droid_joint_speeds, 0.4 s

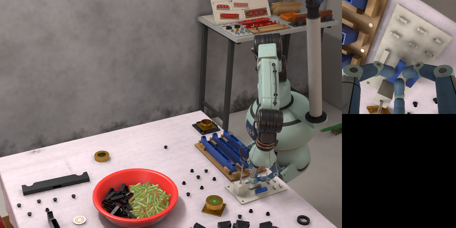R joints -51 41 69 -15 67 -28, 386 453 36, 0 -10 -100, 8 99 -10, 15, tips 0 -17 132, 12 8 132, -13 8 131. Torso joints 85. Base. Camera 1342 1534 1068, -43 -76 -48, -87 48 1

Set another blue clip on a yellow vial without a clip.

[-0.07, -0.47, 0.68, -0.03, -0.23, 1.04, 0.91, 0.000, 0.000, 0.000, 0.000, 0.000, 0.000, 0.000, 0.000, 0.000, 0.000, 0.000, 0.000, 0.000]
